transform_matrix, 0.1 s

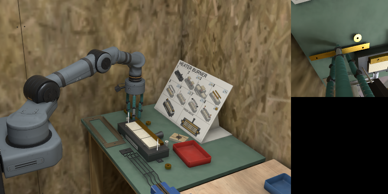R 629 301 26, -1 0 -100, 50 -87 -1, 47. Base. Camera -110 -1090 826, 46 79 -40, 87 -49 3
matrix: 0.868 0.497 -0.009 0.629 0.497 -0.868 0.004 0.301 -0.006 -0.008 -1.000 0.026; gripper: 0.047
base: 0.000 0.000 0.000

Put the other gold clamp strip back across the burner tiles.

matrix: 0.868 0.497 -0.009 0.629 0.497 -0.868 0.004 0.302 -0.006 -0.008 -1.000 0.021; gripper: 0.007
